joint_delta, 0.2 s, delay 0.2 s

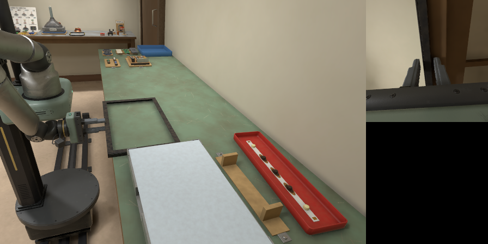R joints 103 63 12 139 88 78 -111, 268 -265 -9, 100 -1 0, 0 0 -100, 25. Torso joints 441. Base. Camera 271 -1108 461, 32 81 -48, 94 -33 6

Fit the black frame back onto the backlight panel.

R500500500500500500500475 B500500500
